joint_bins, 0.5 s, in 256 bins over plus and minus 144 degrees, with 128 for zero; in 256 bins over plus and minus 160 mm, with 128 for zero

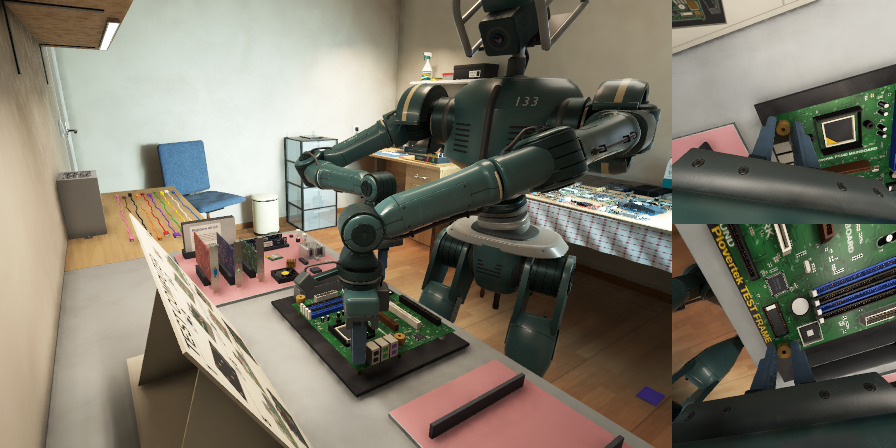R joints 53 46 -76 125 -118 93 10, 327 -151 56, 0 0 -100, 91 -41 -1, 19. L joints 85 -7 -116 38 -72 71 -3, 573 -7 57, -1 1 -100, -72 -69 0, 23. Torso joints 418. Base. Camera 1000 319 443, -71 -63 -31, -66 75 1

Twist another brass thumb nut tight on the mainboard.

122 127 135 128 126 132 178 25 129 127 125 127 131 127 147 23 129 128 128 128
